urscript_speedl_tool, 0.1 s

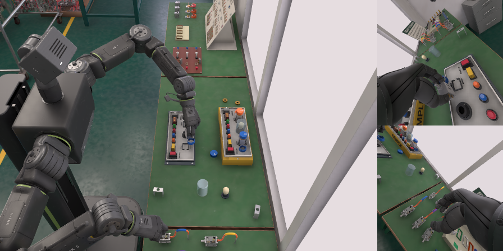R -102 899 397, 0 100 0, 97 0 24, 28, tips 12 19 104, 20 59 106, 5 60 105, -8 34 55, -18 33 50. L 6 1009 898, 0 100 1, -31 -1 95, 23, tips 12 -21 104, 20 -57 105, 6 -56 105, -8 -35 47, -18 -35 43. Base. Camera 1090, 0 74 68, 100 -1 0

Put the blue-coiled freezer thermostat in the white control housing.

speedl(in_tool([-0.004, 0.003, 0.002, 0.00, 0.00, 0.00]), a=5) # right
rq_move(164) # right
set_thumb([0.000, 0.000, 0.000]) # right
set_index([0.000, 0.000, 0.000]) # right
set_middle([0.000, 0.000, 0.000]) # right
set_ring([0.000, 0.000, 0.000]) # right
set_little([0.000, 0.000, 0.000]) # right
speedl(in_tool([0.024, -0.050, 0.082, 0.00, 0.01, 0.64]), a=5) # left
rq_move(229) # left
set_thumb([0.000, 0.000, 0.000]) # left
set_index([0.000, 0.000, 0.000]) # left
set_middle([0.000, 0.000, 0.000]) # left
set_ring([0.000, 0.000, 0.000]) # left
set_little([0.000, 0.000, 0.000]) # left
set_base([0.000, 0.000, 0.00])
